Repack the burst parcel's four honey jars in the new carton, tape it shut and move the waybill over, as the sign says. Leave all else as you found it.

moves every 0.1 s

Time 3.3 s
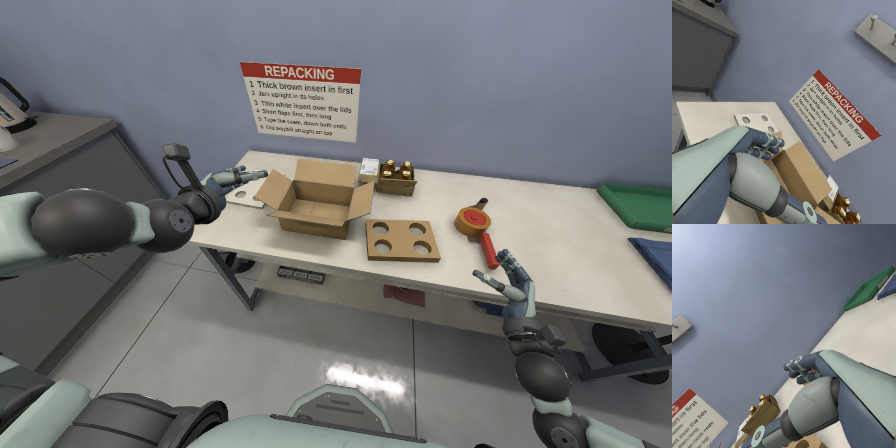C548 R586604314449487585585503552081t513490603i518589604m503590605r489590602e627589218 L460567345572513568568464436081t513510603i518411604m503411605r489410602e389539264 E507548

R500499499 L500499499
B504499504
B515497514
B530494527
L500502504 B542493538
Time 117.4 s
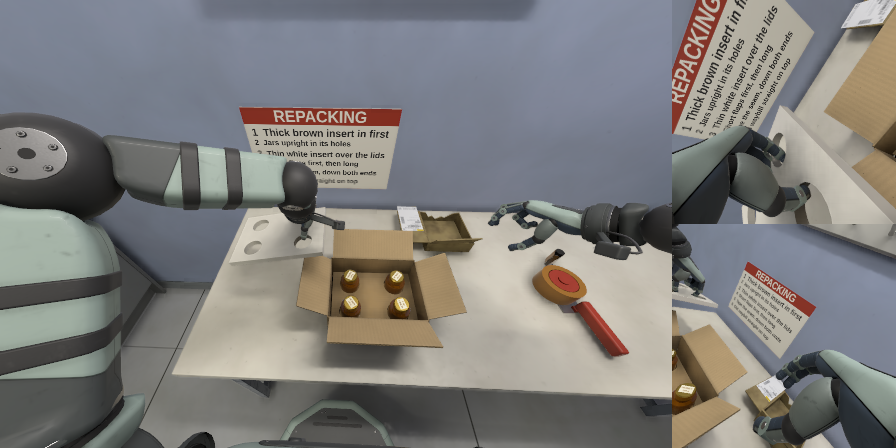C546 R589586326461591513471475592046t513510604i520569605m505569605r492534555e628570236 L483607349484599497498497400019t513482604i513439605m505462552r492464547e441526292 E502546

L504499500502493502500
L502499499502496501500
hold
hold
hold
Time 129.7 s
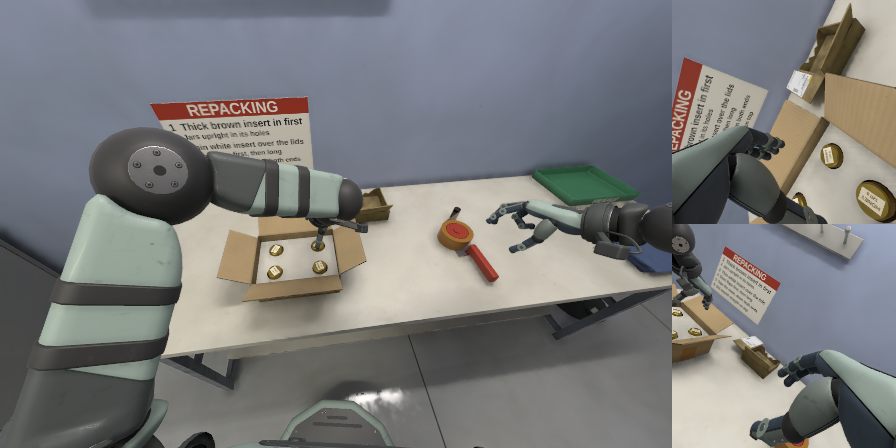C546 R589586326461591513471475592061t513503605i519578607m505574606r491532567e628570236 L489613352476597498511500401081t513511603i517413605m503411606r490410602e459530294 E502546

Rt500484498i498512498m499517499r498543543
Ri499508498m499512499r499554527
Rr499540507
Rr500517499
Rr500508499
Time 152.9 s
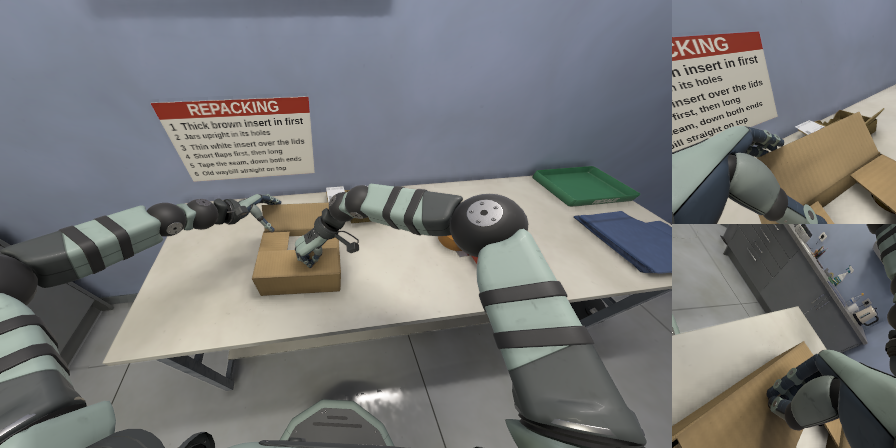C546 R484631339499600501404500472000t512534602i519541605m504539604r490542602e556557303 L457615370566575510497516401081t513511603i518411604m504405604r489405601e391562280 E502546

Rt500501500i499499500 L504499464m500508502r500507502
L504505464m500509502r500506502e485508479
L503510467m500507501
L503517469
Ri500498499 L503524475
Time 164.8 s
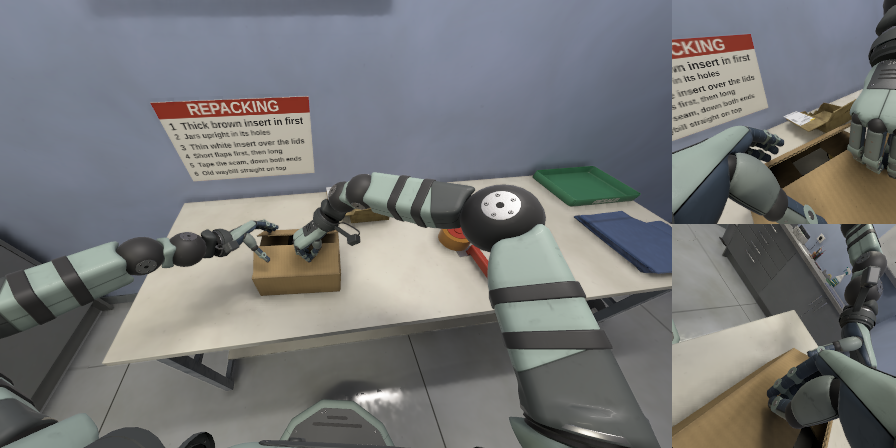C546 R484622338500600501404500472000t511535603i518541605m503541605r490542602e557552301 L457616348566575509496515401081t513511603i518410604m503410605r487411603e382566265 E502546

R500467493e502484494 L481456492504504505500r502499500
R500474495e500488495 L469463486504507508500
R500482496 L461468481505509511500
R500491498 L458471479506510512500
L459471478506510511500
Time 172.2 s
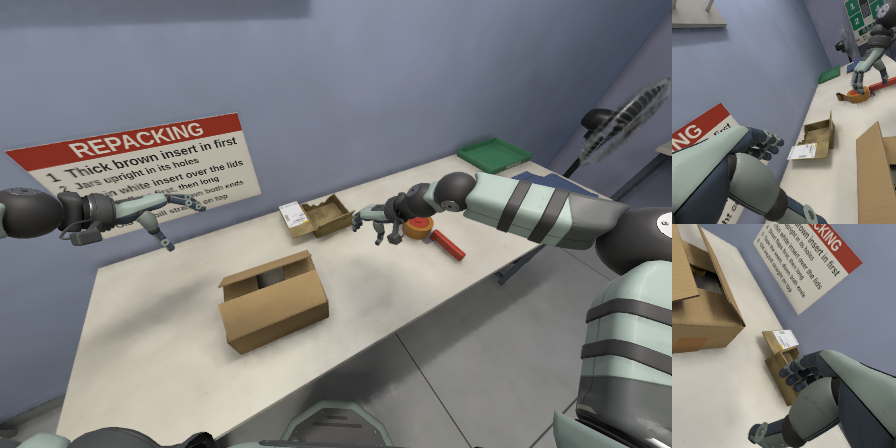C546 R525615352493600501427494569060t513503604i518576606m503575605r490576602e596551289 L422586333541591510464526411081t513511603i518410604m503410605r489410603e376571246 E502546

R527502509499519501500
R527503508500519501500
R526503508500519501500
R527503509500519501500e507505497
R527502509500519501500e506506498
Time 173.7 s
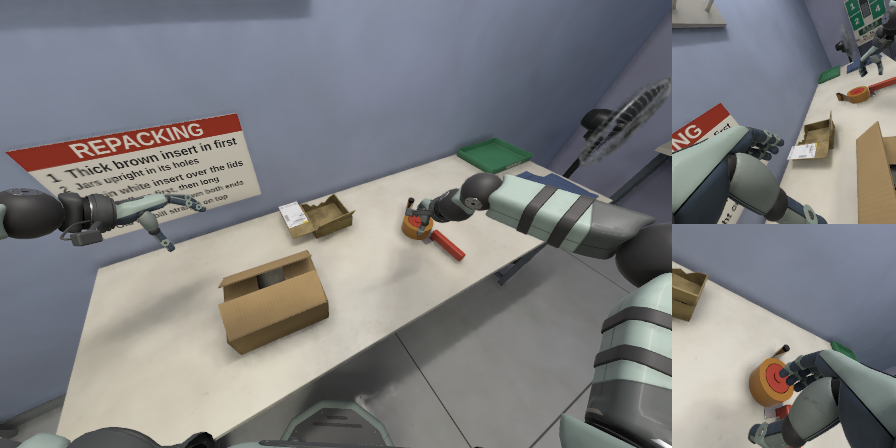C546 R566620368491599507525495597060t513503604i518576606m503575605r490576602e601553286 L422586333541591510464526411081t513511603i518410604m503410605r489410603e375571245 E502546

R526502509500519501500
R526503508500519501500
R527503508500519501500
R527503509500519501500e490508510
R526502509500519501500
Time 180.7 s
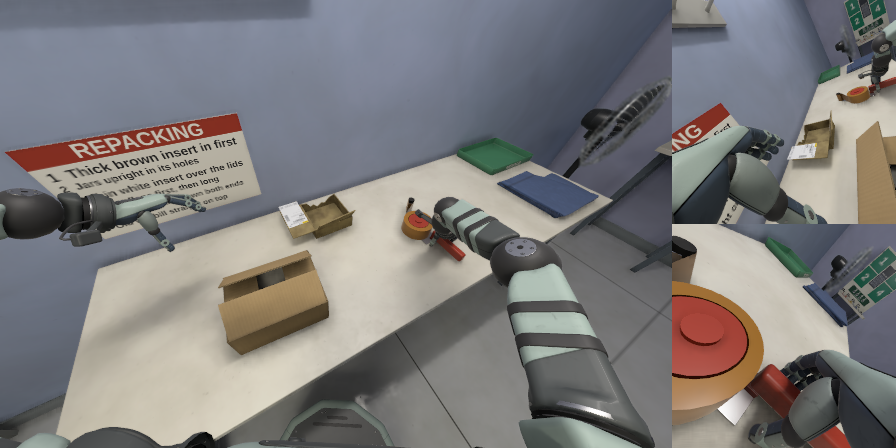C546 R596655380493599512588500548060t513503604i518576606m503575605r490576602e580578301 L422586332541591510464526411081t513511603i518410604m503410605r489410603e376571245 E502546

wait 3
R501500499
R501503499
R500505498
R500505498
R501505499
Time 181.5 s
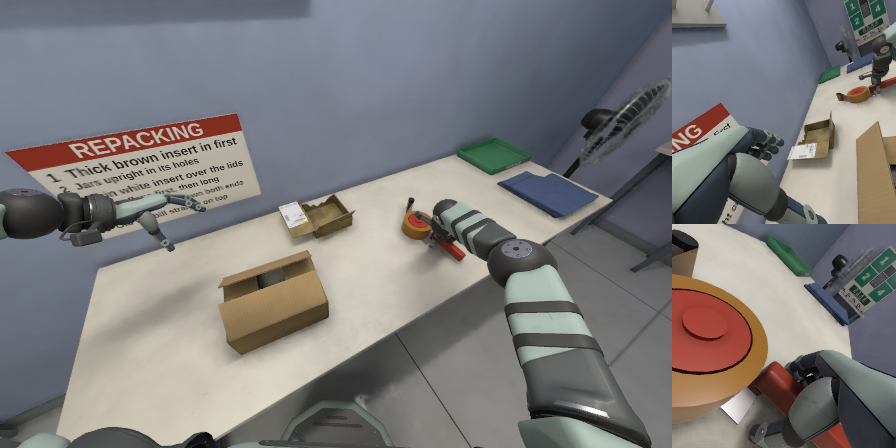C546 R596657380493599512588500548060t513503604i518576606m503575605r490576602e580579301 L422586332541591510464526411081t513511603i518410604m503410605r489410603e376571245 E502546

R501505499
R501505498
R500499498
hold
Rm500500501
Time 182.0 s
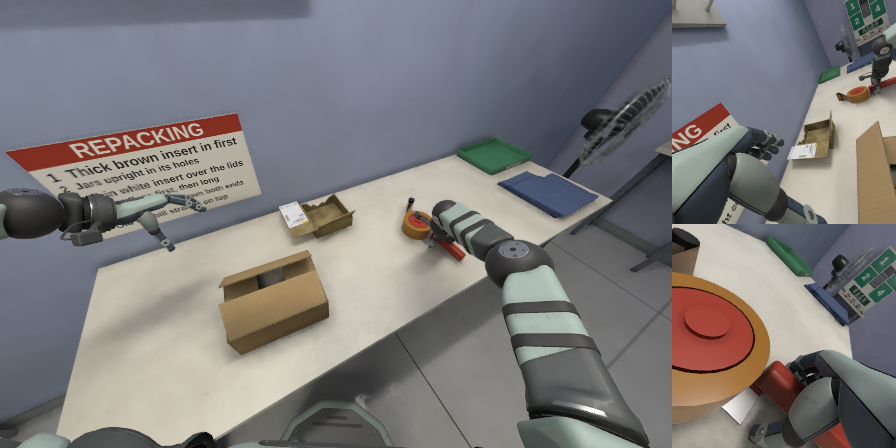C546 R596658380493599512588500548060t513503604i518576606m503575605r490576602e579580301 L422586333541591510464526411081t513511603i518410604m503410605r489410603e376571245 E502546

hold
hold
hold
R501499498
R501498498
hold
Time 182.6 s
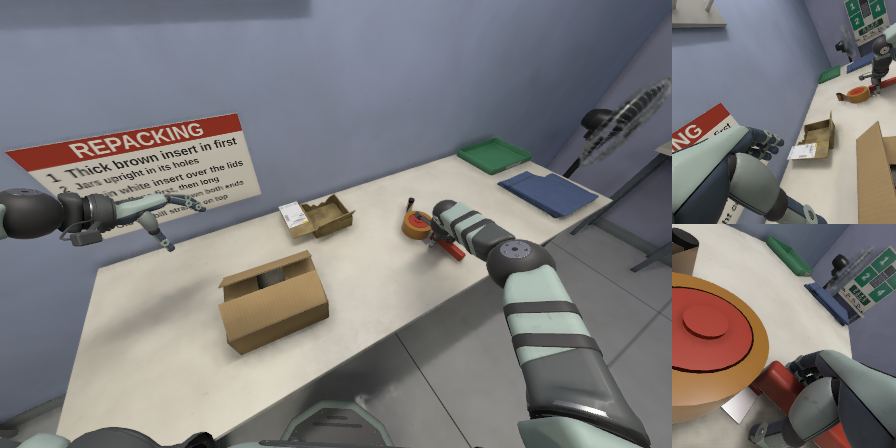C546 R596657380493599512588500548060t513503604i518576606m503576606r490576602e579580301 L422586332541591510464526411081t513511603i518410604m503410605r489410603e376571245 E502546

R501498499
hold
hold
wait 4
Rt500505501i500499500m500497500r500498500
Rt500507501i500497500m500495500r500496500
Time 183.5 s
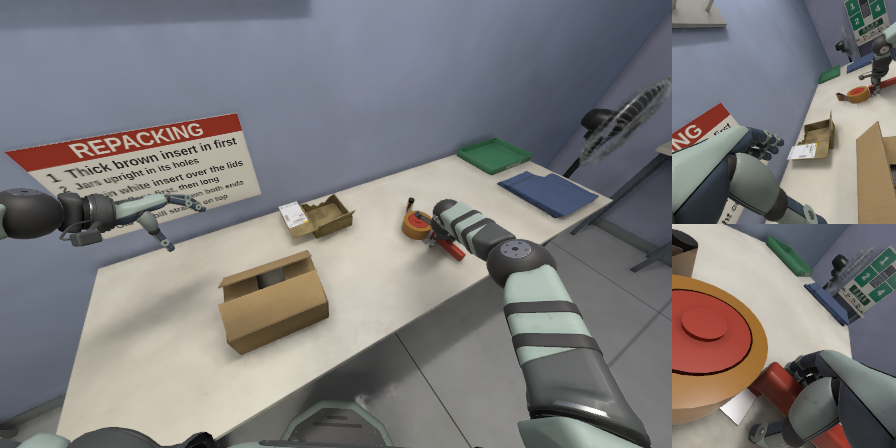C546 R596657380493599512588500548059t513503604i518575606m503575606r490576602e579580301 L422586332541591510464526411081t513511603i518410604m503410605r489410603e376571245 E502546

Rt500506500
Ri500497500m500495500r500496500
Rt500503500i500497500m500495500r500495500
Rt500504500i500497500m500495500
Rt500504500i500496500m500494500r500495500
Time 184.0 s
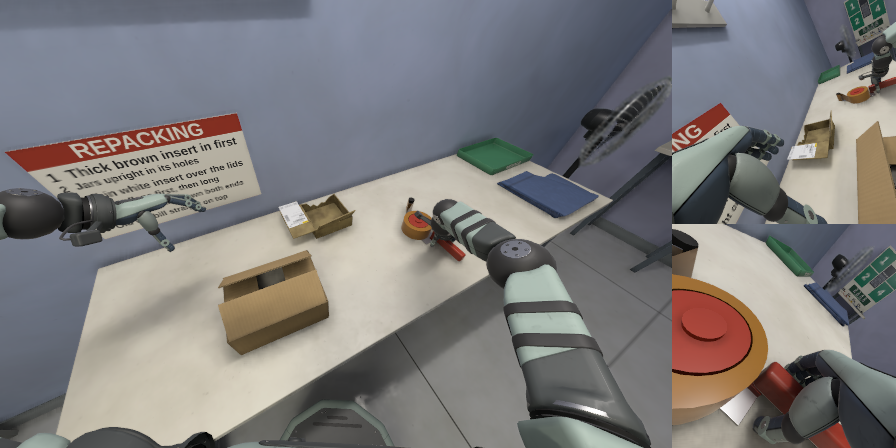C546 R596657380493599512588500548046t513511605i518571606m503567606r490569602e579580301 L422586332541591510464526411081t513511603i518410604m503410605r489410603e376571245 E502546

Rt500504500i500496500m500494500r500495500
Rt500504500i500496500m500494500r500495500
Rt500504500i500495500m500494500r500495500
Rt500504500i500494500m500494500r500494500
Rt500504500i500494500m500494500r500494500
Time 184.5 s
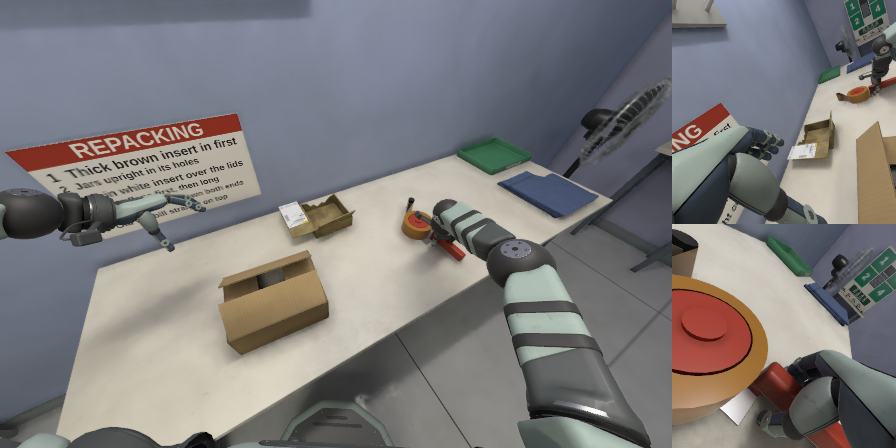C546 R596657380493599512588500548032t513516605i518564606m503558606r490561603e579580301 L422586332541591510464526411081t513511603i518410604m503410605r489410603e376571245 E502546

Rt500504500i500494500m500494500r500494500
Rt500504500i500493500m500494500r500494500
Rt500504500i500493500m500494500r500494500
Rt500505500i500493500m500499499r500494500
Rt500505500i500493500m500501499r500494500
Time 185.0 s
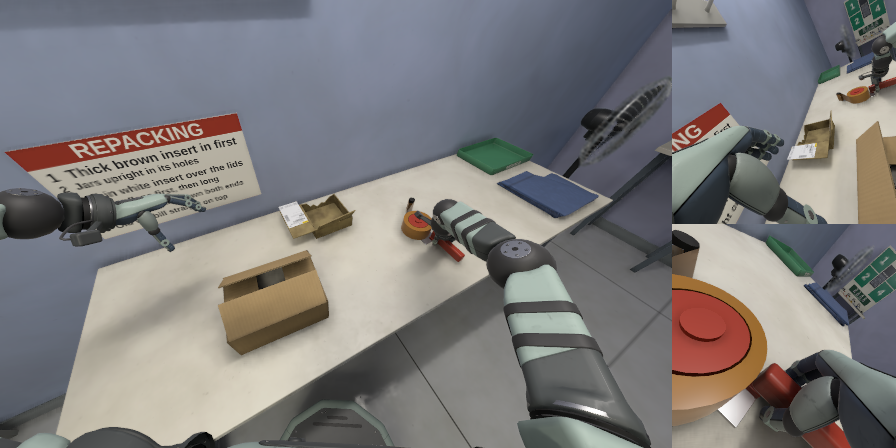C546 R596657380493599512588500548019t513521605i518554606m503552606r490552603e579580301 L422586332541591510464526411081t513511603i518410604m503410605r489410603e375571245 E502546

Rt499500500i500493500r500499499
Rt500506498i500495498m500496499r500497499
Rt501519494i499490496m500493498r500496498
Rt503530488i499486493m500490496
Rt503532487i499484493r500496498
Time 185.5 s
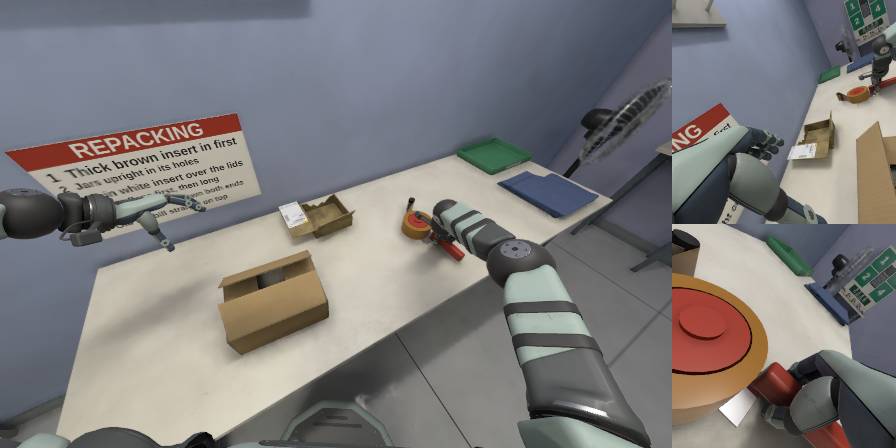C546 R596657380493599512588501548009t513528603i518550605m503547604r489549602e579580301 L422586332541591510464526411081t513511603i518410604m503410605r489410603e375571245 E502546

Rt503525489i499483492m501493497r500497499
Rt502517493i499483493
Ri499482493
Rt503518492m500497500
Rt503520491r501499500
hold
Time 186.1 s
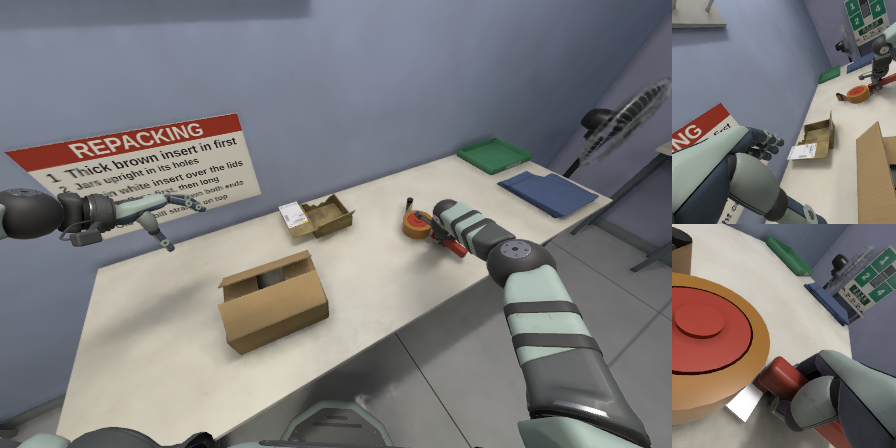C546 R596657380493599512588500548000t512533602i516548604m504542603r490546601e579580301 L422586332541591510464526411081t513511603i518410604m503410605r489410603e375571245 E502546

Ri501482492m500497498
hold
hold
hold
hold
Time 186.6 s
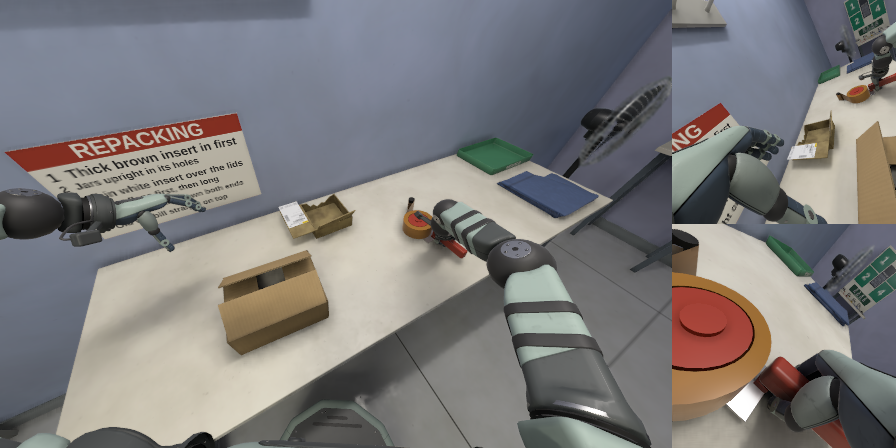C546 R596657380493599512588500548000t512533602i514548604m504541602r490545601e579580301 L422586332541591510464526411081t513511603i518410604m503410605r489410603e375571245 E502546

hold
R500491498
R500484498
R501478498
R501475498t503517492i502485494m500499500
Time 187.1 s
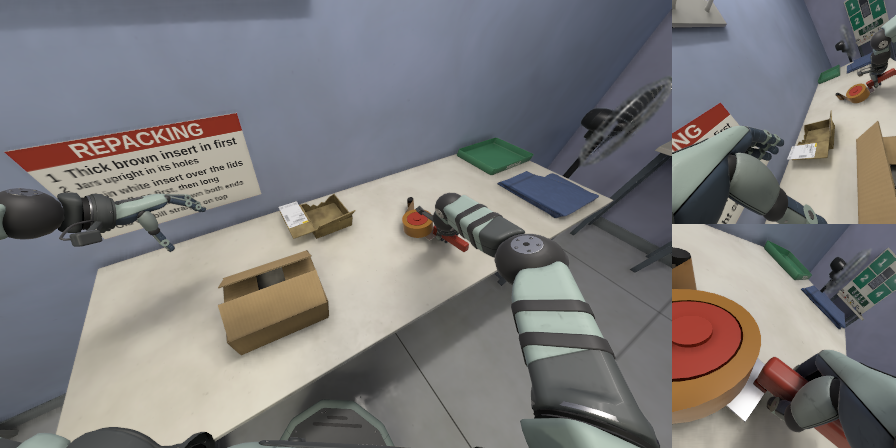C546 R596651380493599512588500548000t512533602i514546603m504540601r490545601e581576301 L422586332541591510464526411081t513511603i518410604m503410605r489410603e376571245 E502546

R502468498t502513495i502488496m500501501
R501461498t502516493i502487495
R501457498t502518492i502487495m500499500
R500456499t504519491i501486494m500498499r500499500
R500455499
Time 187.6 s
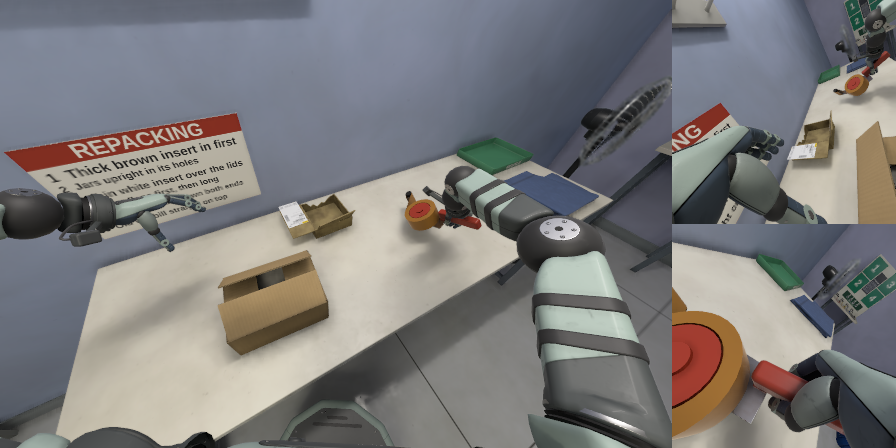C546 R596631380494599511588500548000t512534602i518545604m504541602r490545601e583564299 L422586332541591510464526411081t513511603i518410604m503410605r489410603e375571245 E502546

R500455499t503518492
R500455498i498488494
R500457498
R500458499
R501461499
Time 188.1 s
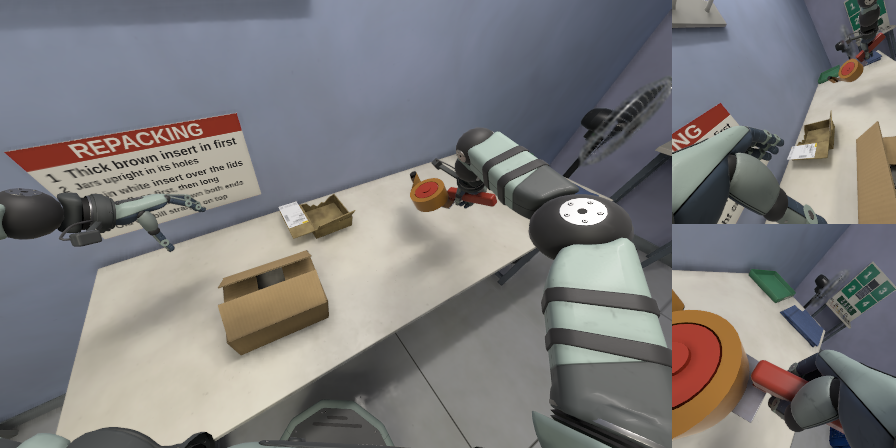C546 R596610380494599511588500548000t512534601i518544603m504540602r490544601e580553298 L422586332541591510464526411081t513511603i518410604m503410605r489410603e375571245 E502546

R501468498
R501477498
R501488498
hold
R501498498502501501500
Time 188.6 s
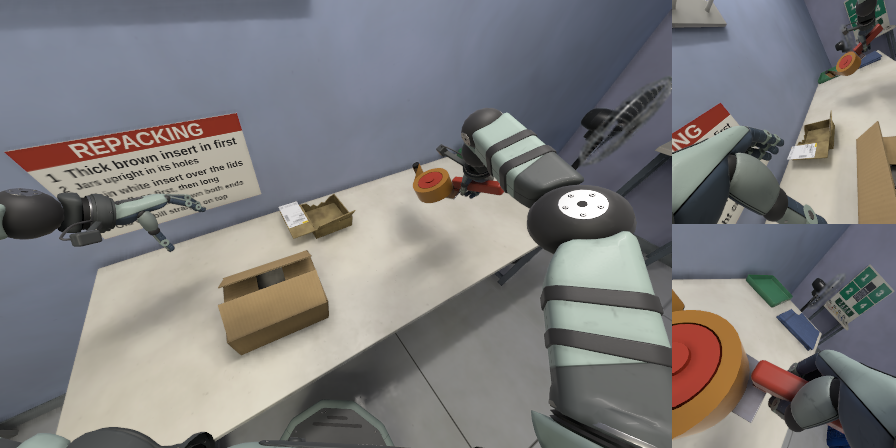C546 R596601380494599511588500548000t512535601i518544603m504540602r490544601e576549297 L422586332541591510464526411081t513511603i518410604m503410605r489410603e375571245 E502546

hold
hold
hold
Rt504517492i499488495r500499500
hold
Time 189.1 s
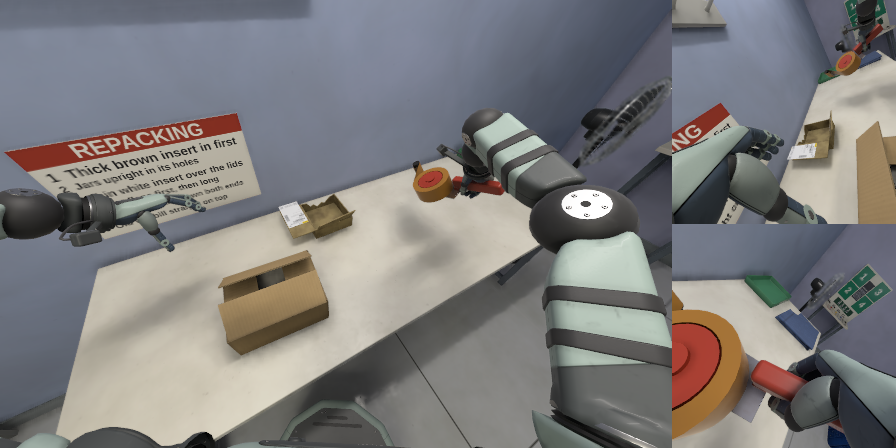C546 R596601380494599512588500548000t513535601i520544603m504540602r490544601e577549297 L422586332541591510464526411081t513511603i518410604m503410605r489410603e375571245 E502546

hold
Rm500493494r501491495
Rm501490493r501489494
Rm500490492r501489493
Ri495488495m500491492r501490492
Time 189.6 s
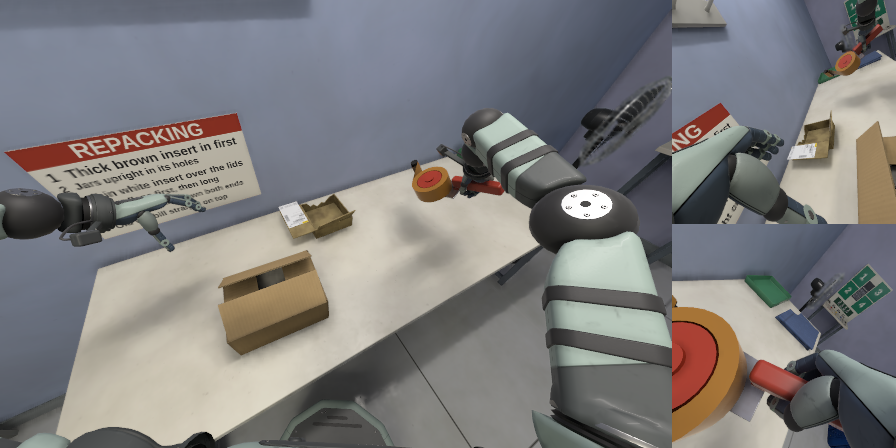C546 R596601380494599512588500548000t514534601i521544603m504532596r491532594e577549297 L422586332541591510464526411081t513511603i518410604m503410605r489410603e375571245 E502546

Rm500491491r501491492
Rm500491491r501491492
Rt502517493m500492491r501492491
Rm500492491r502493491
hold
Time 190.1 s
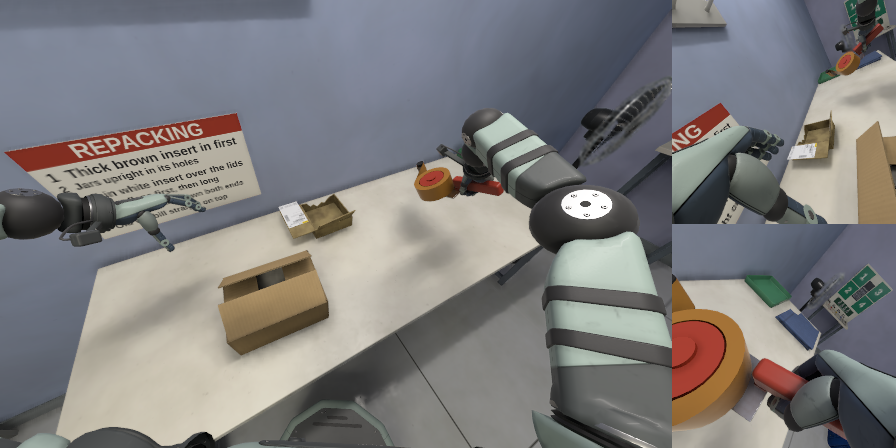C546 R596601380494599512588500548000t513534602i514544603m504528592r493522583e577549297 L422586332541591510464526411081t513511603i518410604m503410605r489410603e375571245 E502546

hold
Rm500493491r500495492
hold
hold
Rr500496495
hold
Rm500494493
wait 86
B496504506
B488511515
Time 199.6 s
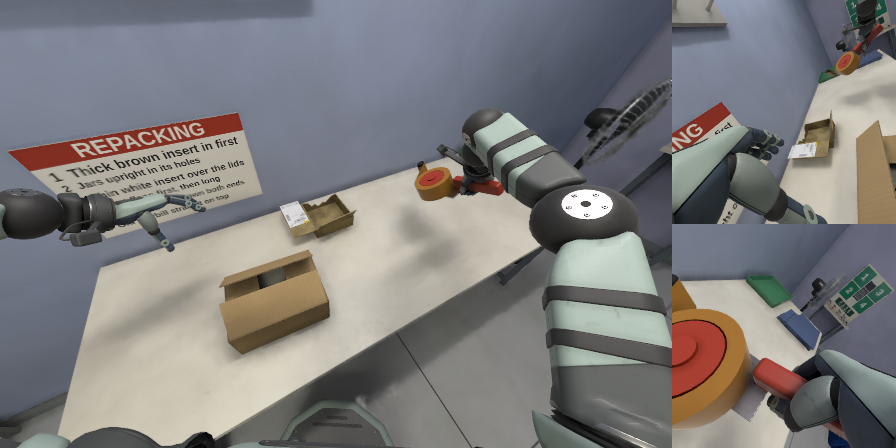C546 R596601380493599512588500548000t513534602i514544603m504528591r493521581e576549296 L422586332541591510464526410081t513511603i518410604m503410605r489410603e375571244 E502546

B479518526
B470525537
B463531546
B457535553
B452538559
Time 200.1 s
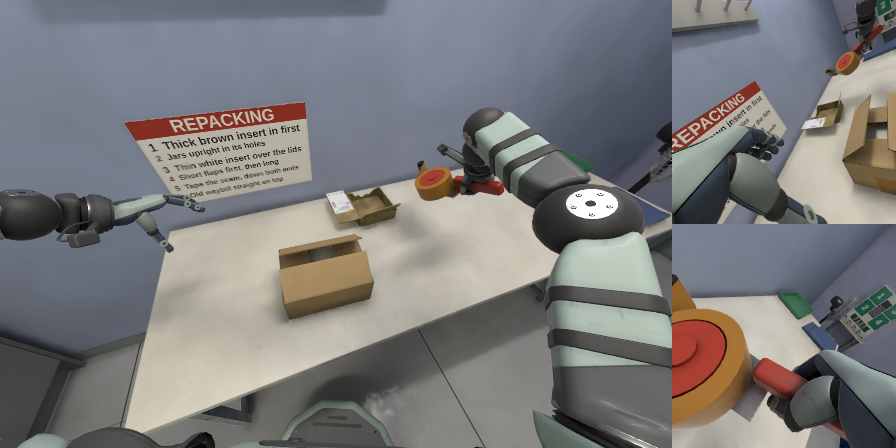C546 R596601379494599512588500548000t513534602i514544603m504528591r493521581e582548297 L422586332541591510464526411081t513511603i518410604m503410605r489410603e378572249 E502546

B448541563
B447542565
B448542564
B450540562
B453538558
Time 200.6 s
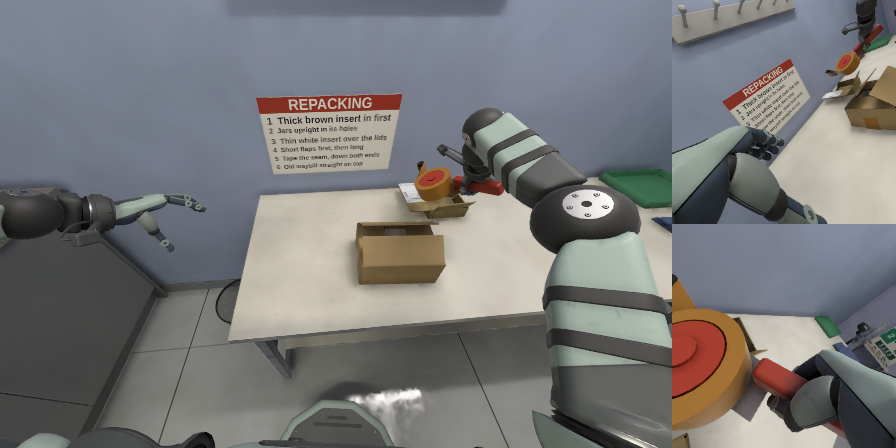C546 R596600380494599512588500548000t513534602i514544603m504528591r493521581e578549297 L422586332541590510464526411081t513511603i518410604m503410605r489410603e376571245 E502546

B458534552
B464529545
B472523536
R503500500 B480517525
B490510513
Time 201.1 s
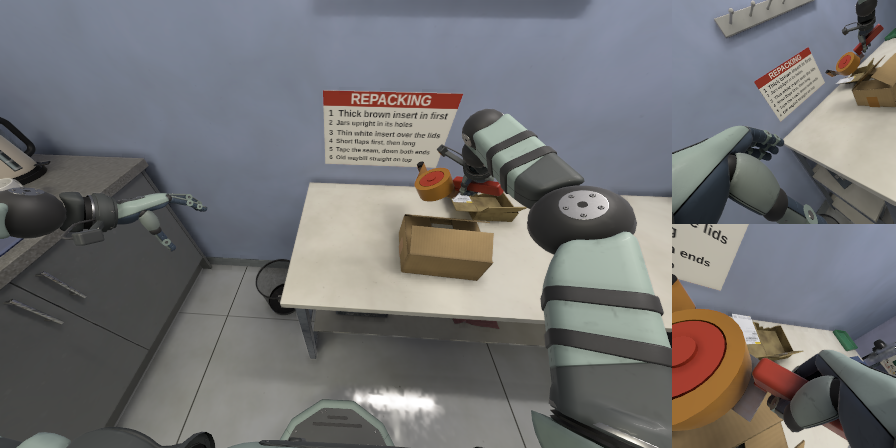C546 R597601380494599512588500548000t513534602i514544603m504528591r493521581e579549299 L423586333541591510464526411081t513511603i518410604m503410605r489410603e378571248 E502546

hold
hold
hold
hold
hold
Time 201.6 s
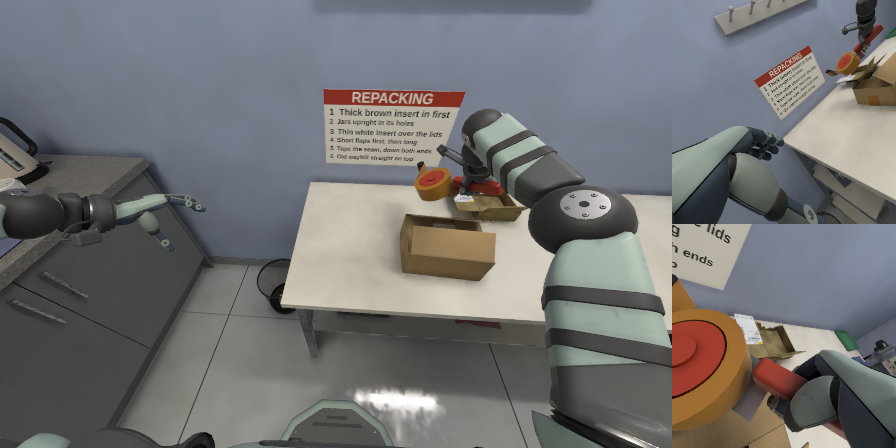C546 R596601380494599512588500548000t513534602i514544603m504528591r493521581e576549297 L422586332541591510464526410081t513511603i518410604m503410605r489410603e375571245 E502546

hold
hold
hold
hold
hold
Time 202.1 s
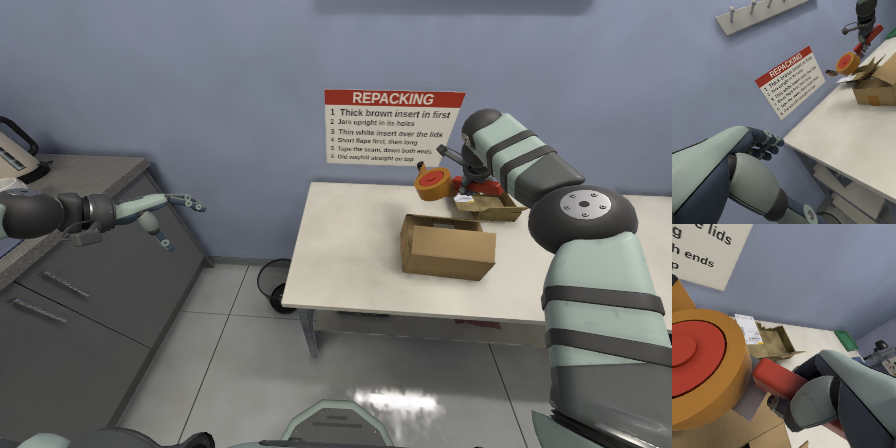C546 R596601380494599512588500548000t513534602i514544603m504528591r493521581e577549297 L422586332541591510464526410081t513511603i518410604m503410605r489410603e375571245 E502546

hold
hold
hold
hold
hold
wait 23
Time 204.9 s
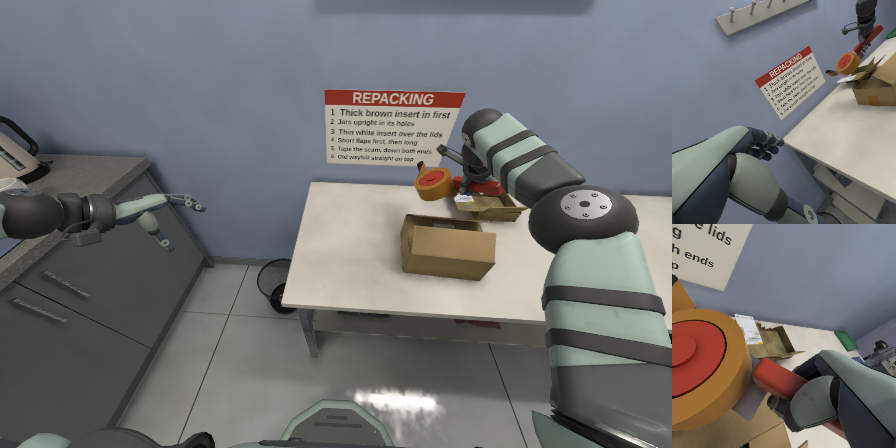C546 R596601380494599512588500548000t513534602i514544603m504528591r493521581e577549297 L422586332541591510464526411081t513511603i518410604m503410605r489410603e375571245 E502546

R500487497 L512500501500500499500t500497501i500504501m500504500r500503499
R501473497 L525501504t500498501i500502501m500502500r500501499
R502458498501499500500e475486501 L539502507499499499500
R503450498501497499500e468485502 L548503510498499498500r500499500
R506448497501493495500e480482496 L553503512498499497500
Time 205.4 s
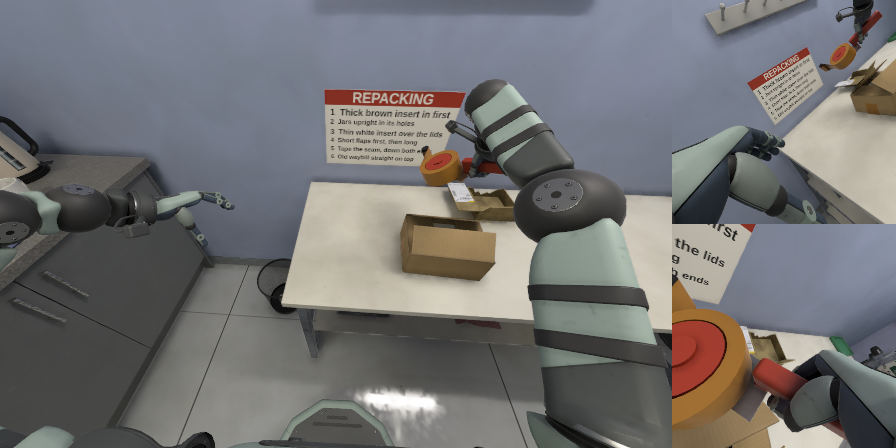C546 R597583380495599511586498550000t513534602i514544603m504528591r493521581e568543297 L440588337543590508465525410081t513509604i518412605m503413605r489412602e377566250 E502546

R510456495501489492500e497478490 L554503512499499497500
R514472493500486490500e513476484 L554503511499499497500
R515485492500485490500e522477481 L554503511499499497500
R514493493500485490500e524482482 L554503511499499497500
R513495494500485490500 L554503512499499497500
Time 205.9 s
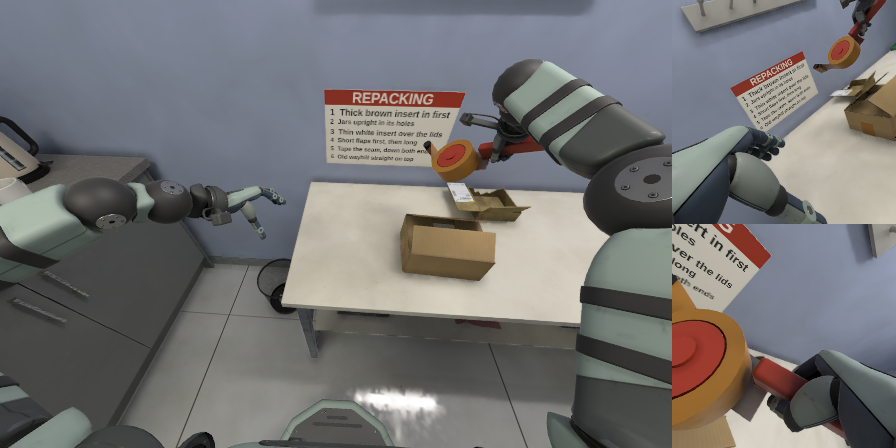C546 R603573377512599511569484571000t513534602i514544603m504528591r493521581e574531288 L468590343548587506468524408081t513509604i518412605m503413605r489412602e385553266 E502546

R513495494500485489500 L553503512499499496500
R513495493500486490500 L552503512499499496500
R512495493500486490500 L552503512499499497500
R512495493500485490500 L552503511499499497500e539492536
R513495493500485490500 L553503511499499497500e541496534
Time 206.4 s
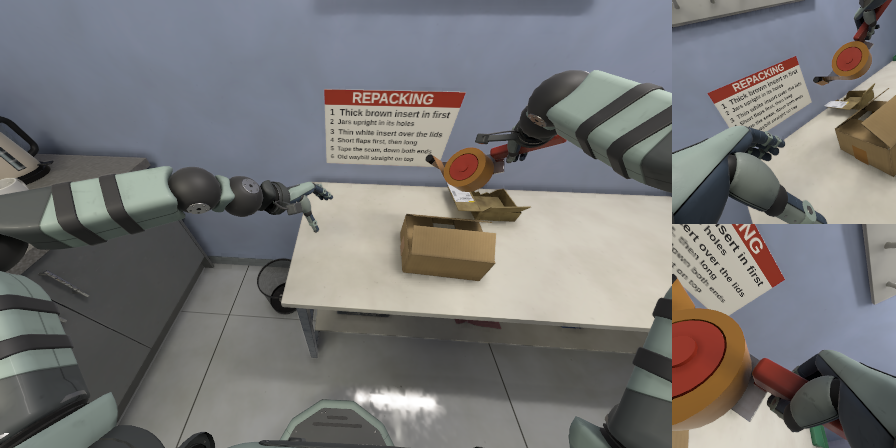C546 R611571375529595515542473587000t513534602i514544603m504528591r493521581e585526278 L497592350553584504471523407081t513509604i518412605m503413605r489412602e403544285 E502546

R513495493499485490500 L552504512499499497500e544498532
R512495493499485489500 L552504512499499497500e546500529
R512495493499485489500e518502487 L552503512499499497500e547502526
R512495493499485490500e519504487 L552503511499499497500e548505522
R512495493500485490500e517503487 L552503511499499497500
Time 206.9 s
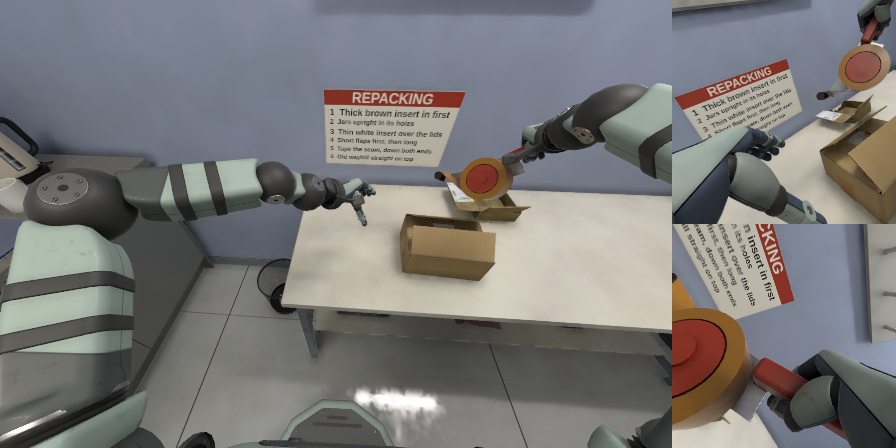C546 R618570372543587523510470595000t514534602i514544603m504528591r493521581e595526269 L526594357558582502473521406081t513509604i518412605m503413605r489412602e427544299 E502546

R512495493500485490500e515503487 L551503512499498497500
R511494493499485490500e514504488 L551503512499498497500
R511494493499485489500e514505489 L551503511499499496500
R511495493499486489500 L551503511499499496500
R512495493499486489500 L551503512499499497500
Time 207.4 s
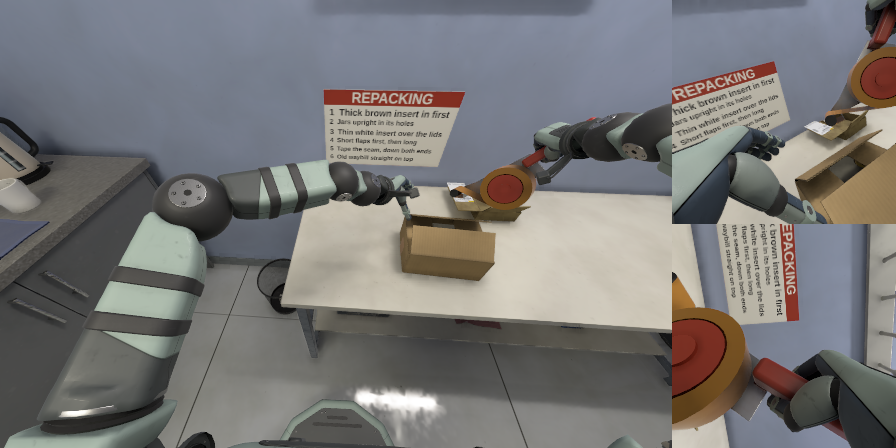C546 R625568370553578535478473594000t514534602i514544603m504528591r493521581e603527261 L554597363562578501476520405081t513509604i518412605m503413605r489412602e454550305 E502546

R512495493499485490500 L549505511499499497500
R512495492499485490500 L538515508499499497500
R512495492499485489500 L525525505
R511494493499485489500 L510526503
R511495493499485489500 L501520500
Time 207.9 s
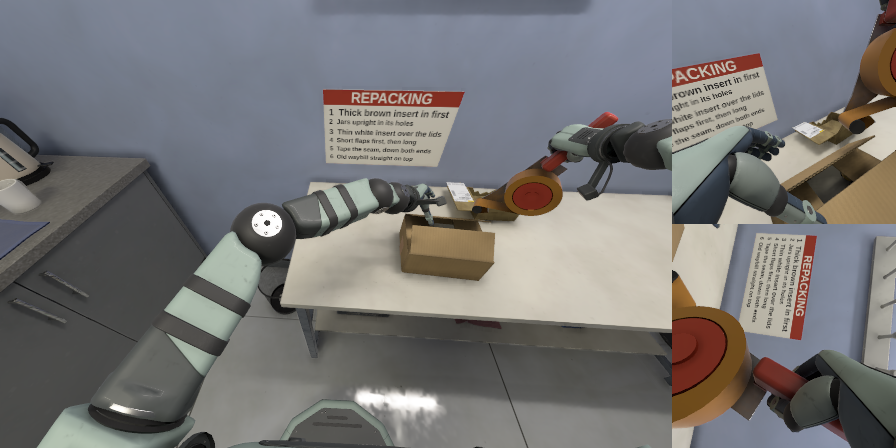C546 R633566368556567549448482584000t514534602i514544603m504527591r493521581e608530254 L569607367564577500478519404081t513509604i518412605m503413605r489412602e474561303 E502546

R511494493499485489500 L497511499
R512495492498485489500
R513495492498485489500
R513496493499485489500
R513496493499486489500
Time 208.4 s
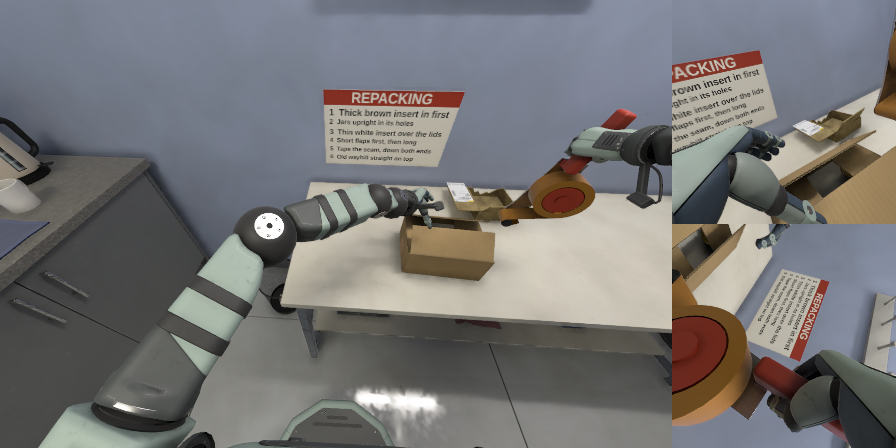C546 R640565365553557563425497566000t514535602i514544603m504527590r493521581e611533252 L569609367564577500478519404081t513509604i518412605m503413605r489412602e474563304 E502546

R512498493499486489500
R508508494499488491500
R505520495499491493500
R502529497499495496500
R498533498499498498500
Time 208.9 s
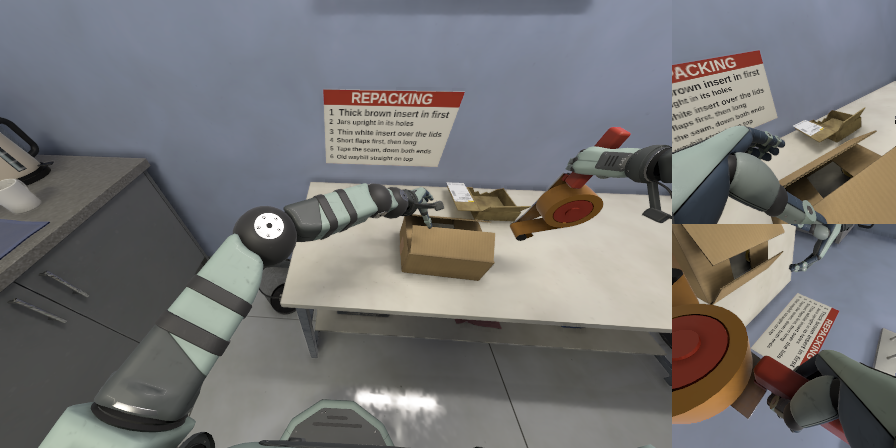C546 R644574364549551571415508553000t514535601i514544603m504527590r493521580e614537253 L569609367564577500478519404081t513509604i518412605m503413605r489412602e474563304 E502546

R496534498
R495532498
R496527498
R497520498
R497509498
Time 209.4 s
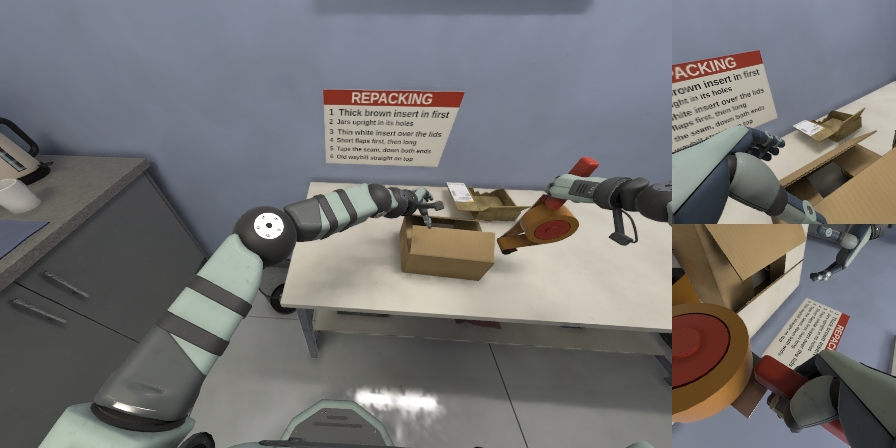C546 R643590364549551571415508553000t514535601i514544603m504527590r493521580e617543254 L569609367564577500478519404081t513509604i518412605m503413605r489412602e474563304 E502546

hold
hold
R498498497
hold
hold
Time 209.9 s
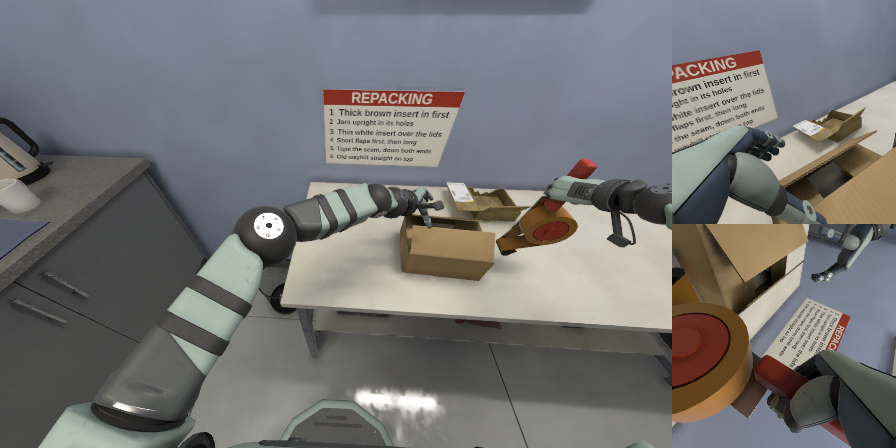C546 R643590364549551571415508553000t514535601i514544603m504527590r493521580e617543254 L569609367564576500478519404081t513509604i518412605m503413605r489412602e474563304 E502546

R497497498 L497499498
R496497498500500499500 L496498498
L496498498
hold
R498497498 L498499498
hold
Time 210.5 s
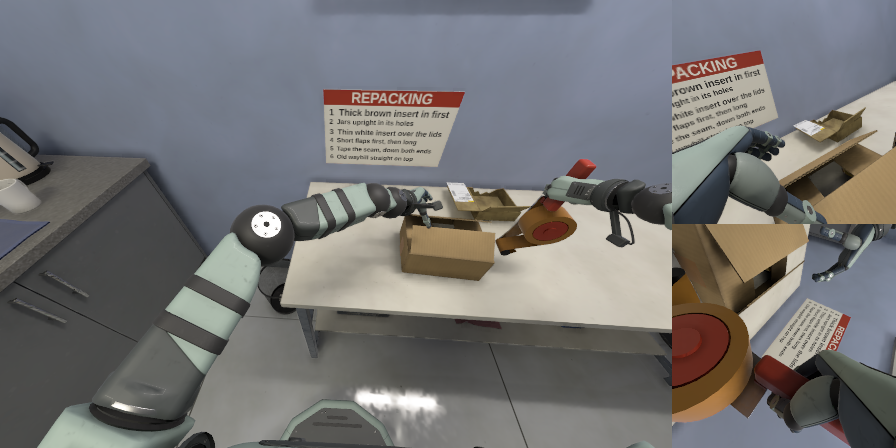C546 R643590364549551571415508553000t514535601i514544603m504527590r493521580e617543254 L569609367564576500478519404081t513509604i518412605m503413605r489412602e473563304 E502546

L498501498t500499500i500504500m500503500r500502500
L497509499t500495501i500508501m500506501r500506500
L497516500t500492500i500510500m500509500r500509500
R498497498 L498519500t500490500i500506500m500511500r500511500
L498519499t500495500i500505500m500504500r500505500
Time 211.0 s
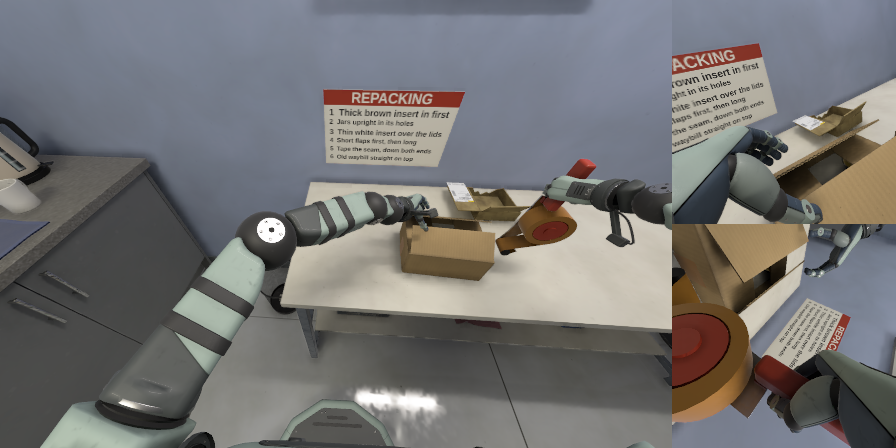C546 R642590364549551571415508553000t514535601i514544603m504527590r493521580e617543254 L568616368564577500478519404064t513499604i518423605m503423605r490422602e474566304 E502546

L498517498499500500500t500495500i500504500m500504500r500505500
L498515497t500496500i500503500m500501500r500503500
L498514496499500500500t500489500i500506500m500504499
L498515496498500500500t500492500m500503500
L498516497t499500500i500499500m500501500
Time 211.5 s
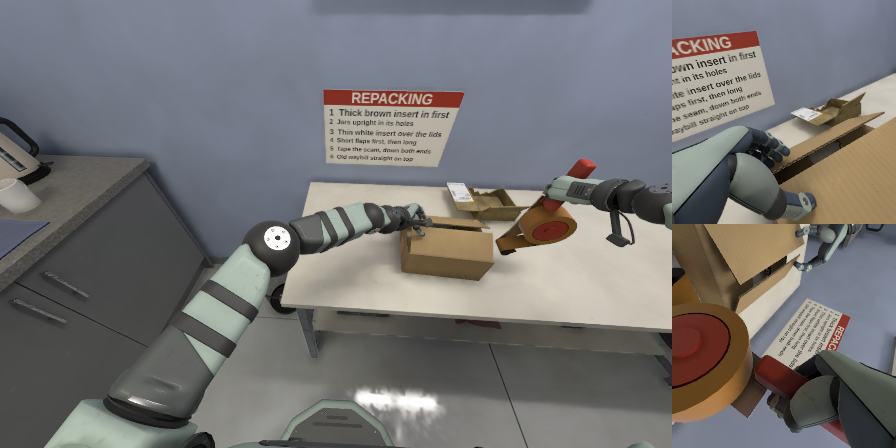C546 R643590364549550571415508553000t514535601i514544603m504527590r493521580e617543254 L568624368564576498478517404050t514490604i518430605m503427605r490425602e475571305 E502546

L498517497t499504500i500497500
L498517497499500500500t498506500
L498515497498500500500t497505500r499502500
L499511497
L499506497499500501500t496504499r498501501
